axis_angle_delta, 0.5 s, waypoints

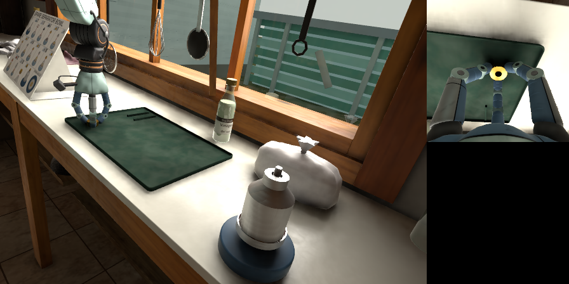R 256 373 20, 0 -1 -100, -11 99 -1, 27, tips 0 -20 147, 19 12 147, -19 11 147. Base. Camera 326 -442 351, 34 84 -41, 94 -30 16

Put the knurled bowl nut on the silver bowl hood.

position: 0.0 0.0 2.8; gripper: 1.2; thumb: 0.0 0.8 -0.3; index: -1.0 -0.7 -0.5; middle: 0.8 -0.5 -0.4
base: 0.0 0.0 0.0
